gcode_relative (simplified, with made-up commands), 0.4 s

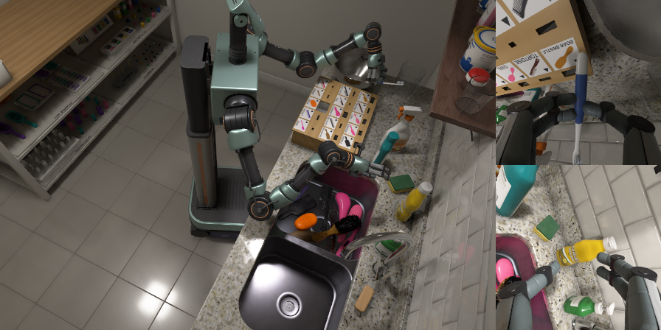R 600 -357 1109, 89 -6 -46, 39 -45 81, 54, tips 0 -36 146, 12 35 146, -12 35 146. L 693 156 1086, 32 -41 -85, 73 68 -5, 7, tips 0 14 129, 12 -10 130, -12 -9 130. Base. Camera 94 -1052 2193, 1 55 -84, 100 3 4

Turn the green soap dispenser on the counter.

T1 G91 G1 X6.9 Y-14.1 Z-1.4 A-3.5 B3.6 C-0.6 S54.0
T2 G91 G1 X12.6 Y-2.4 Z3.8 A1.6 B-1.5 C0.2 S0.0
